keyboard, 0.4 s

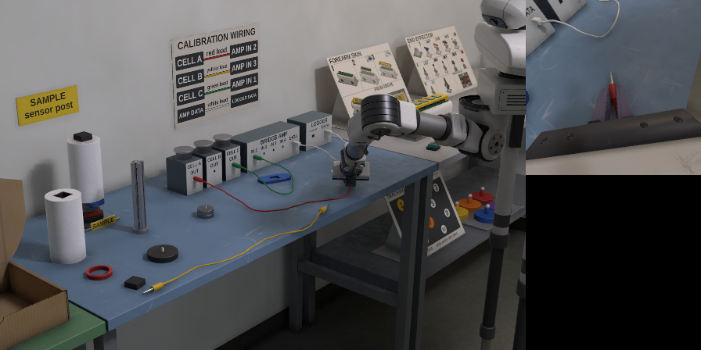R 272 894 2417, 6 59 81, 100 0 -8, 12. Base. Camera 1759, 0 34 94, 100 0 0

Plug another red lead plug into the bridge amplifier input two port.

> a5 r19 w2 q4 x12
